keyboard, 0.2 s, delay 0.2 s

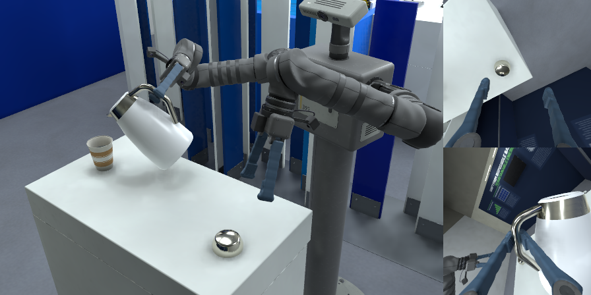R -197 487 1147, -29 14 -95, -61 74 29, 9. L 54 559 806, -29 91 -28, 22 -23 -95, 124. Camera 749, -2 50 87, 100 4 0

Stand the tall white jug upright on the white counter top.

R> d32 f9 s28 i1 e1 j8 x9
